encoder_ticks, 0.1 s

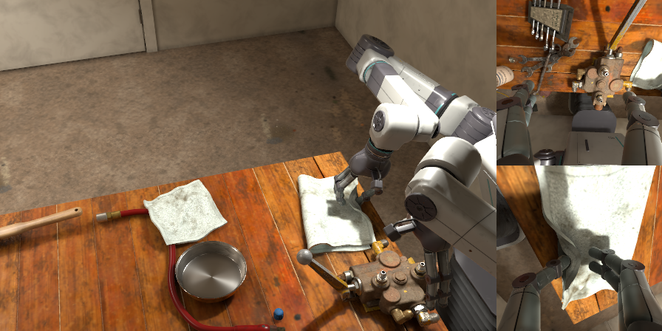R joints 137 60 -83 143 103 -98 95, 511 -194 899, 25 -6 -97, 94 -20 26, 27, tips 0 -23 146, 12 22 146, -12 22 146. L joints 159 36 -101 87 -55 107 -37, 550 129 1063, 0 0 -100, 0 -100 0, 126, tips 0 75 145, 12 -74 147, -12 -74 147. Torso joints 54. Camera 994 623 1853, -20 -71 -68, -96 27 0
3610,2736,1106,3679,3220,929,3134,27,0,-23,146,12,22,146,-12,22,146,3852,2457,901,3037,1417,3266,1625,126,0,75,145,12,-74,147,-12,-74,147,54

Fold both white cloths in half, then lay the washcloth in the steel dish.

3611,2737,1109,3683,3224,928,3139,27,0,-23,146,12,21,147,-12,21,146,3852,2457,901,3037,1417,3266,1625,126,0,75,145,12,-74,147,-12,-74,147,54
